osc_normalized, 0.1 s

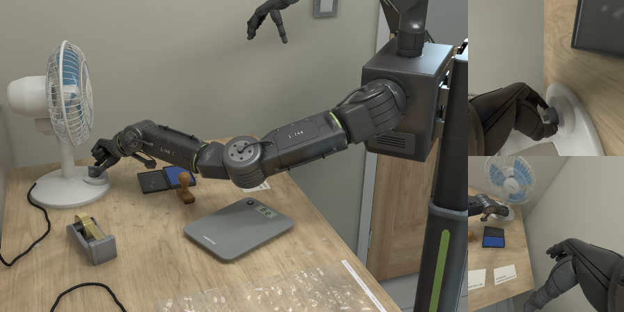R 407 61 366, 0 0 -100, 100 0 0, 81, tips 13 -10 103, 18 89 104, 3 90 105, -11 90 102, -24 88 86. L 755 389 51, 54 50 -67, -68 74 0, 14, tips 12 -20 104, 13 -58 105, 5 -37 55, -8 -33 49, -18 -33 44. Camera -217 1405 760, 43 -79 -45, -88 -47 -2

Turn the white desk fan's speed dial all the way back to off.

[0.000, 0.000, 0.000, 0.000, 0.000, 0.000, -1.00, 0.000, 0.000, 0.000, 0.000, 0.000, 0.000, 0.000, 0.000, 0.000, 0.000, 0.000, 0.000, 0.000, 0.000, 0.000, 0.002, 0.000, 0.003, 0.001, 0.003, 0.107, 0.99, 0.000, 0.000, 0.000, 0.000, 0.000, 0.000, 0.000, 0.000, 0.000, 0.000, 0.000, 0.000, -0.001, -0.006, -0.004]
